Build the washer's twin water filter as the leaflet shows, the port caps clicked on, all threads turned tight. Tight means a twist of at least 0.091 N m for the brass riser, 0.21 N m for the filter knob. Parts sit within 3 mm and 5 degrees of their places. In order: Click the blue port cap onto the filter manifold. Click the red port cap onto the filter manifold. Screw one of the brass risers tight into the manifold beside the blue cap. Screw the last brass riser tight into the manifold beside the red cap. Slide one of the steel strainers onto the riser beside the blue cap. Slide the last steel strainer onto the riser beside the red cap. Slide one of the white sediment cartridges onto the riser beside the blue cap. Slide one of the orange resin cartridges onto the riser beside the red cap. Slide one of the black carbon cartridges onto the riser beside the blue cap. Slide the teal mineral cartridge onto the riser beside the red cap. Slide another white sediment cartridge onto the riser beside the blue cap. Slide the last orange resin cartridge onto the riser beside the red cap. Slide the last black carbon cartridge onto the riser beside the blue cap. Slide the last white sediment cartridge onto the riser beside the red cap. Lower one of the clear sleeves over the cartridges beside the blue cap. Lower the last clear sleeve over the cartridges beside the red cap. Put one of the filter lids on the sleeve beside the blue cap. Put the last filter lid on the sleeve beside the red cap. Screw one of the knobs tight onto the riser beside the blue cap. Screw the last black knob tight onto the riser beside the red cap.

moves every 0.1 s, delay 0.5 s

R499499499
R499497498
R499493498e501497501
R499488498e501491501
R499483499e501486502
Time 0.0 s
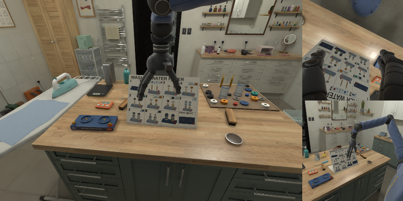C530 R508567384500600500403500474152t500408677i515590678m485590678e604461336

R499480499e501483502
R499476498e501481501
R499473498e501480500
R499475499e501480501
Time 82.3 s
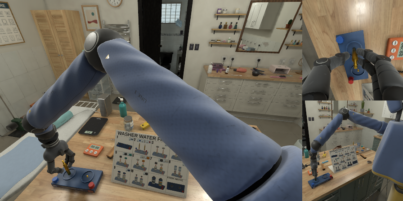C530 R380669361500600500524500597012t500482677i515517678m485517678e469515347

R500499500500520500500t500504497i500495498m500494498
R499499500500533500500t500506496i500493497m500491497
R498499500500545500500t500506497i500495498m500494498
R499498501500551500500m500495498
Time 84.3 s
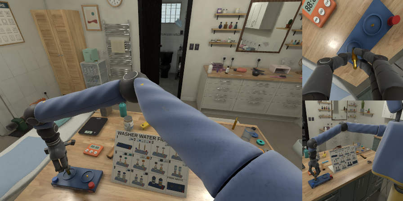C530 R380670363500600500525500403001t500488676i515512677m485511677e484553364

R502499497500548499500
R502499496500548500500
R501499496500547500500
R501499496500546500500e499508500
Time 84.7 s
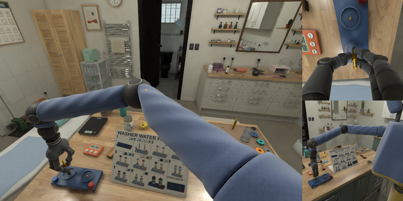C530 R381670363499600500453499412001t500488676i515512677m485511677e487561365

R500499496500545500500e498502500
R500499497500545500500e498501499
R499499497499545500500e497500498
R499499497499546500500e497501498
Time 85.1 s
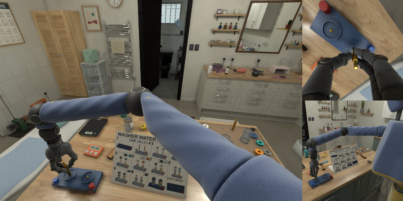C530 R382672363500600500406500466001t500489676i515512677m485512677e488570365

R499499498500545500500e497500499
R499499498500540500500e496489500
R499499498500532500500e494478500
R500499499500518500500
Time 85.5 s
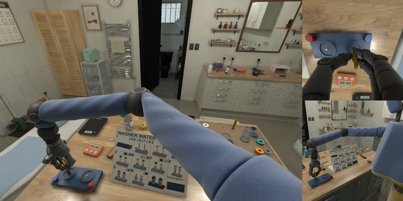C530 R382670362500600500406500535001t500489676i515512678m485512677e488568365

Re498496500
R501499500500501500500
hold
hold
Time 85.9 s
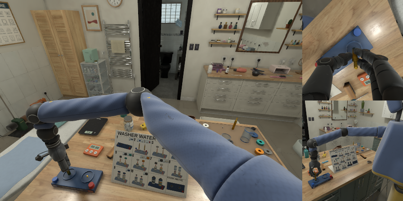C530 R381670361500600500445500584001t500489676i515512677m485512677e486562365

R500499500500498500500t500506498m500494499e497498499
R500499500500494500500t500503498i500498499m500497499e496493499
R501499500500485500500t500497500i500503500m500503500
R501499500500474500500t500492501i500506501m500507501e497490499
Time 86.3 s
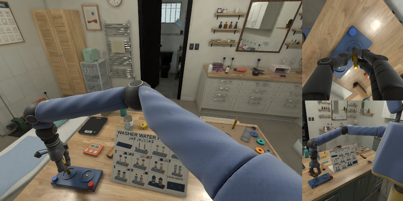C530 R381669361500600500455500589001t500489676i515512677m485512677e486560365

R501499500500463500500t500491501i500507501m500508501
R502499500500454500500i500506501m500507501
R501499500501450500500t500498500i500503500m500503500e496481498
R500498501501450501500
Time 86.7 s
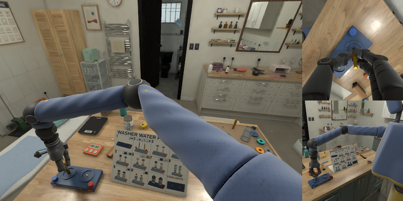C530 R381668361500600500449500586001t500488676i515512677m485511677e486556365

R500498500500450500500i500499500m500499500e493480495
R500499501500451500500
R499498502500450500500
R500499501500450500500e491478492
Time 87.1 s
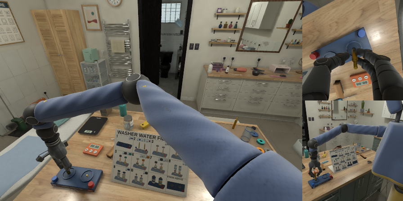C530 R382669362500600500406500533018t500479677i515520678m485520678e484550364

R499498500500450500500
R498498500501449500500
R498498500501448501500
R498499500500447500500e488480488
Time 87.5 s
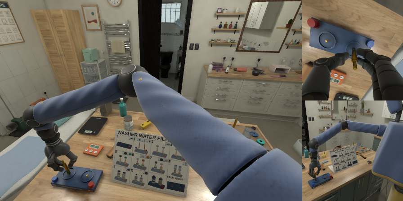C530 R382669362500600500406500467017t500479677i515519678m485519678e482541362

R498499500500447500500
R498498499500448500500e485478484
R498498498500448501500
R498498498501448501500
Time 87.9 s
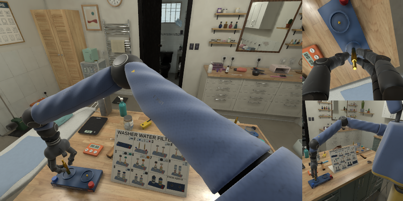C530 R381669363500600500456500410017t500480677i515519678m485519678e478530358

R499499497501451500500
R499499497500454500500e490490488
R499498497500457500500e496499496
R500498498500458501500e501505503
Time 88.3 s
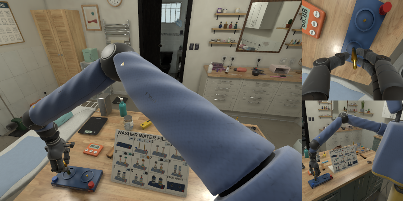C530 R380669363500600500535500406017t500480677i515519678m485519678e472520351

R501499498500459501500e500503501
R501499498501459500500e499503500
R501498497501459500500e501506503
R500498497500458500500e500503501
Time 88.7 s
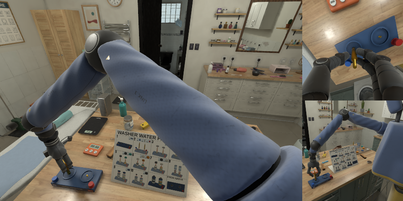C530 R379669363500600500592500462017t500480677i515519678m485519678e468515346

R501499497500458500500e498502499
R501499497500458500500e499502500
R502499498500458500500e501503502
R502499498500459500500e501503502
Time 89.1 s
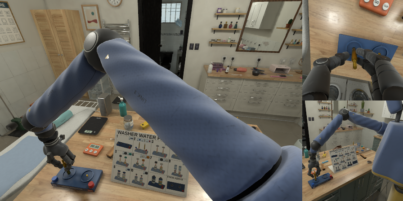C530 R379669362500600500599500516017t500480677i515519678m485519678e468515346

R502499498500460500500t500505500i500495500m500495500e501504502
R502498498501465500500e505509507
R502499499501472500500t500505500i500494500m500495500e506508507
R502499499500484500500t500505500i500494500m500499500
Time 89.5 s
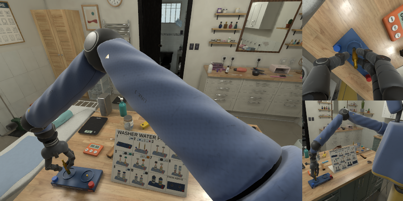C530 R380669361500600500569500573017t500480677i515519678m485519678e468514346

Rt500505500i500500499
Rt500505500
R500499498500503500500t500501499i500496498m500497499
R500499499500514500500t500503498i500492498m500494498
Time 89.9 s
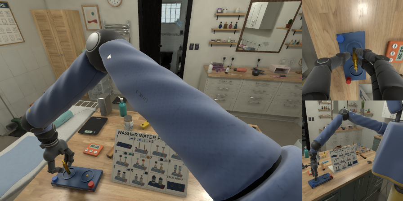C530 R380669361500600500519500598009t500484677i515515678m485516679e470516348

R499499500500527500500i500491498m500493498
R499499500500539500500t500504498i500493498
R499499500500549500500t500505498i500494498
R499499500500553500500t500506498m500494498
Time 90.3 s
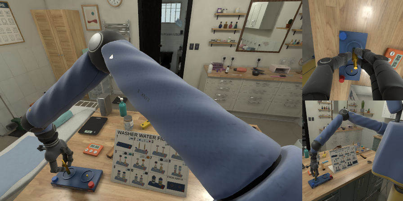C530 R381669361500600500510500599004t500488677i515515678m485516679e470516348

R500499500500553500500t500506497i500494498
R500499501499553500500t500506497m500494498
R500499501499553500500
R501499501500553500500
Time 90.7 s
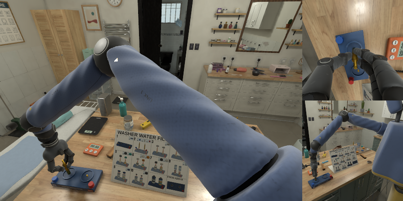C530 R380669361500600500554500584001t500488676i515511678m485513678e473523353

R501499500500553500500
R502499500500552500500e504523505
R502499500500551499500
R502499500500551499500
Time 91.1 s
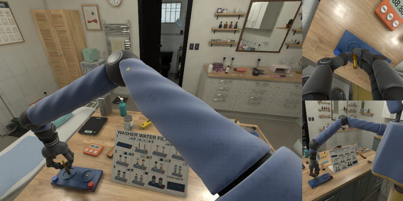C530 R379669362500600500598500519001t500488676i515510678m485512678e478535359

R502499500500550500500
R503499500500550500500
R503499499499550500500
R503499499500549500500
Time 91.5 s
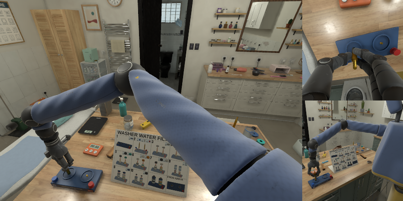C530 R380668363500600500582500442001t500487676i515509678m485512678e481544362

R503499498500548500500e502517502
R503499498500548500500
R502499498500548500500
R502499497499548500500
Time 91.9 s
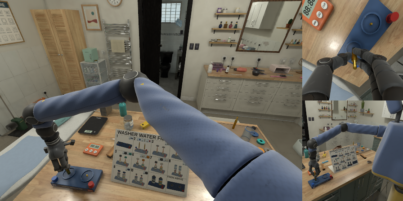C530 R380668363500600500519500402001t500487676i515509678m485512678e485554364

R502499497499548500500
R502499497500548499500e499513498
R501499497500547499500e498506498
R501499497500546500500e498504499
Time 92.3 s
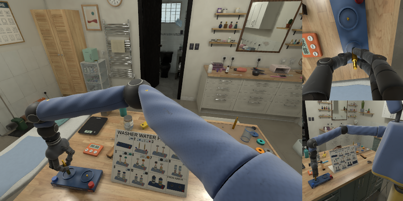C530 R381669363500600500447500415000t500488676i515509678m485512678e487562365

R501499497500545500500e499502499
R500499497500546500500e498501499
R500499497500546500500e497502499
R500499497499546500500e497502499
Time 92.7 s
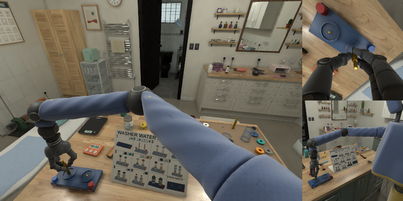C530 R382669362500600500404500472000t500488676i515510678m485512678e487567365

R499499498499543500500e497495499
R499499498500536500500e494484499
R500499498500526500500
R500499499500513500500
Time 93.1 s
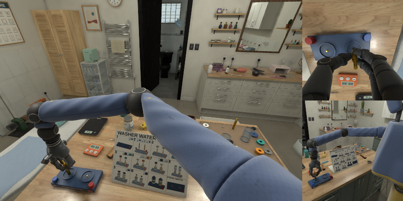C530 R382669362500600500409500541000t500488676i515510678m485512678e487567365

R501499499500504500500
R501499499t500505498m500496498
Ri500496499
R501499499500499500500t500504499i500497499m500497499e497484499
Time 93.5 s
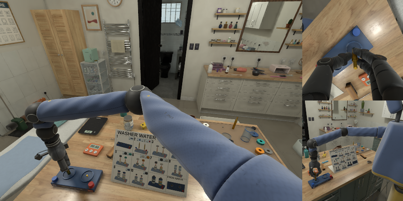C530 R381669361500600500447500585000t500488676i515510678m485512678e486564365

R501499499500498500500t500500499i500501499m500500499e496480499
R501499499500492500500t500494500i500506500m500504500e497487499
R501498500500482500500t500492500i500509500m500506500
R501498500500471500500t500492501i500508501m500507501
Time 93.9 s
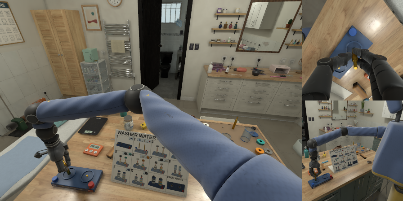C530 R381669361500600500454500589000t500488676i515510678m485512678e486564365

R501499501500460500500t500496501i500506501
R501499501501453500500i500502500m500502500e496482498
R501498500501451501500
R501498500500451500500i500499500m500499500e496481497
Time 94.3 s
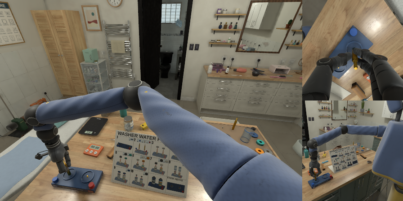C530 R381671361500600500446500584006t500485676i515513678m485514678e486558365

R500497502500451500500
R499499500500450500500
R499499501500450500500e492478493
R499499501500449500500
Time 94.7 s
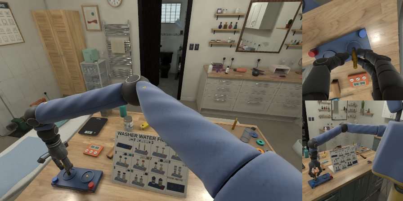C530 R382669362500600501407500536018t500479677i515520678m485520678e485549364

R499498500501448500500
R498498500501448500500
R498498500500448500500e488479488
R498499499500448500500
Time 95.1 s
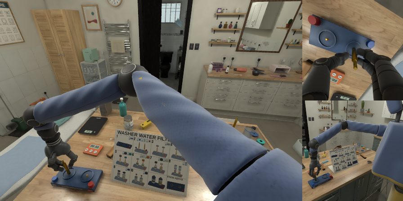C530 R382669362500600500408500462017t500479677i515519678m485519678e482539362

R498498499500448501500e487478486
R498498499500448501500
R499498499501448500500
R499499498501449500500
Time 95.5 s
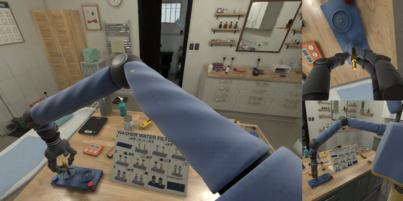C530 R381669363500600500472500404017t500479677i515519678m485519678e477529357

R499499497500453501500
R499499497500457500500e494495493
R500498498500461500500t500505500i500495500m500495500e501507503
R500499499500467501500e507515511
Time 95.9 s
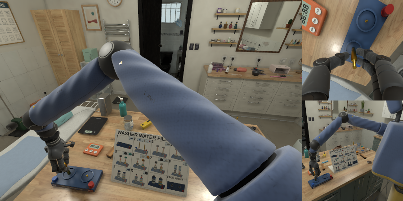C530 R380669363500600500541500409017t500479677i515519678m485519678e471519350

R500499499500477501500t500505500i500494500m500495500e507513510
Rt500505500i500500499m500495500
R501499498501498500500t500505500m500495500
R500499498t500505500m500494500
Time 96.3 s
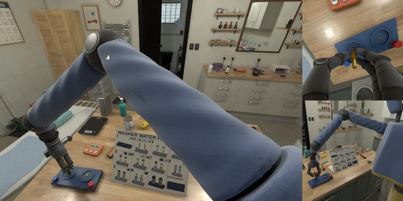C530 R380669363501600500590499457017t500479677i515519678m485519678e468516347

R500499499500507500500t500501499i500499500m500499499
R501499500500519500500t500504498i500496499m500498499e500508503
R502499500500532500500t500506497i500493498m500497498
R502498501499544500500t500508497m500495498
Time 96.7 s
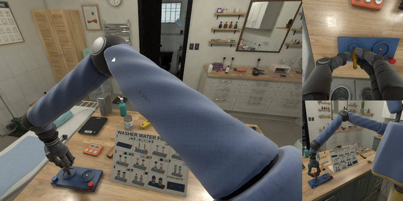C530 R379669362500600500599500483005t500486677i515515678m485513678e470518349

R502499501499550500500
R503499500500552500500i500495498e509526513
R503499500500553499500t500508497
R503499499500553499500
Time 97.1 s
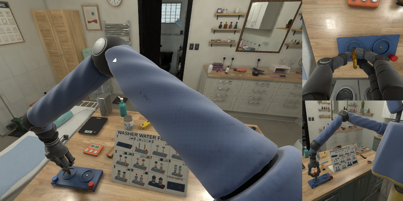C530 R379669363500600500593500464003t500487677i515515678m485511678e472521351

R504499498500552500500e511525511
R504499498500551500500e509524509
R504499497499550500500e507523507
R503499497499550500500e506525506
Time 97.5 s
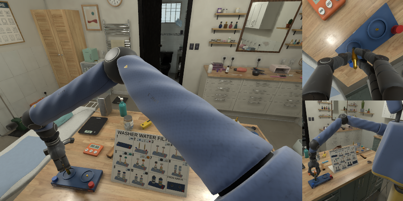C530 R380669363500600500543500409001t500488677i515514677m485509677e477531357

R503499496500550500500
R502499496500550500500
R502499496499550499500e502521502
R501499495499549499500
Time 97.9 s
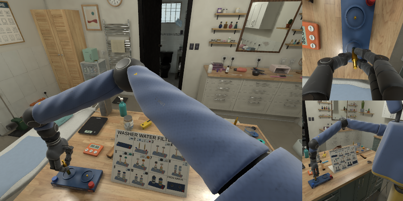C530 R381669363500600500465500406001t500488677i515514677m485509677e482541362

R500499495500548500500m500495498
R500499496500548500500
R500499496500547500500e500519500
R499499496500547500500e499516499
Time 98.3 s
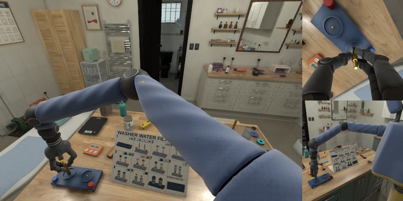C530 R382669363500600500410500457001t500489676i515514677m485509678e485551364

R498499496500548500500e498517498
R498499497500543500500e497504498
R498499498500534500500
R499499498500522500500e494481498
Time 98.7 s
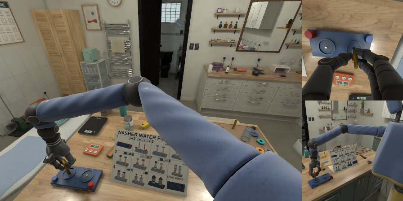C530 R382669362500600500404500529000t500489676i515514677m485510678e487559365

hold
R500498499500502500500t500506497i500496499
R500498500i500495499
hold
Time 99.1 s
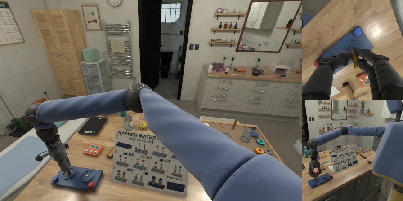C530 R381669361500600500443500582000t500489676i515514677m485509677e486562365

R500498499500499500500t500505498i500497499m500497499
R500499499500497500500t500498499i500502500m500504500e496494499
R500499499501493499500t500491500i500507500m500510500e492484496
R500498499502488498500t500490500i500508501m500512501e487482493
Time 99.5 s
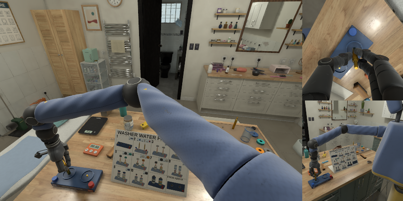C530 R381669361500600500456500590000t500489676i515513677m485509678e485557365

R499498499503483496500t500491501i500508501m500511501
R500500499504477495500t500496501i500504501
R500501497505474494500t500499500i500501500m500501500
R500498499506473495500e482483487
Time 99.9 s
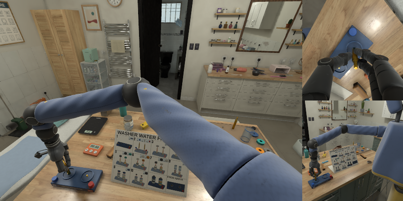C530 R381669361500600500452500588002t500487676i515513677m485510677e484553364

R500498498507473496500
R501498498508473496500
R501497498508474497500
R501499498507474498500
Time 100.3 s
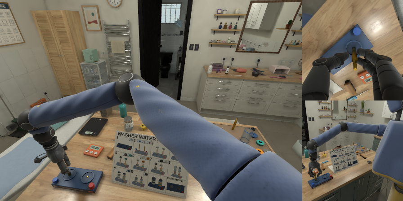C530 R381672361506600506429500570021t500478677i515521678m485522678e477549360

R502499499508473498500e502492500
R502499499508473499500
R502499498508474500500e512495507
R502499499508474501500e520506514
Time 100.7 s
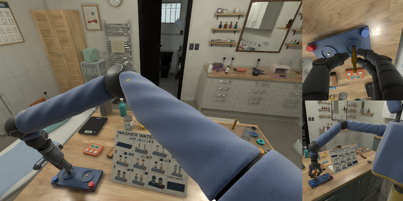C530 R381670361507598519406500535020t500478676i515521678m485521678e472539356

R502499499507474502500e526509518
R502499500507473503500
R502499499507473504500
R502500499507473504500
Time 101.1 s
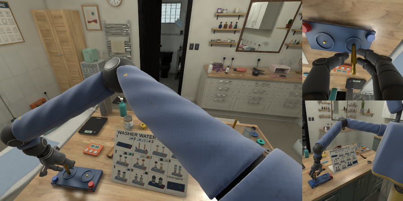C530 R382669362498595532400500494020t500478676i515521678m485521678e475534357

R503499500507473505500e531493515
R502499500506474506500
R502499500504477506500t500505500i500495500m500495500
R502499501503481505500e530500513
